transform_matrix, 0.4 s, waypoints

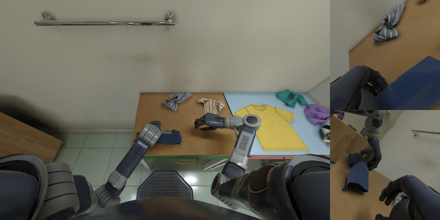R 391 -199 873, 14 43 -89, 27 85 46, 24, tips 15 27 124, 24 67 125, 6 66 125, -10 40 66, -21 39 59. L 366 42 835, -9 0 -100, -100 0 9, 46, tips 16 -11 124, 21 -72 125, 4 -70 125, -13 -68 122, -27 -67 109. Base. Head 0 54. Camera 105 -1 1447, 58 0 -81, 0 -100 0
right matrix: -0.952 0.272 0.141 0.391 0.306 0.848 0.433 -0.199 -0.002 0.456 -0.890 0.873; gripper: 0.024; thumb: 0.015 0.027 0.124; index: 0.024 0.067 0.125; middle: 0.006 0.066 0.125; ring: -0.010 0.040 0.066; little: -0.021 0.039 0.059
left matrix: -0.001 -0.996 -0.088 0.366 -1.000 0.001 -0.002 0.042 0.002 0.088 -0.996 0.835; gripper: 0.046; thumb: 0.016 -0.011 0.124; index: 0.021 -0.072 0.125; middle: 0.004 -0.070 0.125; ring: -0.013 -0.068 0.122; little: -0.027 -0.067 0.109
base: 0.000 0.000 0.000
head: 0.002 0.951

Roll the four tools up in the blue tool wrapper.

right gripper: 0.025; thumb: 0.014 0.026 0.125; middle: 0.006 0.067 0.125
left matrix: 0.000 -0.996 -0.087 0.376 -1.000 0.000 -0.002 0.042 0.002 0.087 -0.996 0.824; gripper: 0.031; thumb: 0.015 -0.020 0.124; index: 0.021 -0.067 0.124; ring: -0.013 -0.066 0.122; little: -0.027 -0.068 0.109
head: -0.001 0.951
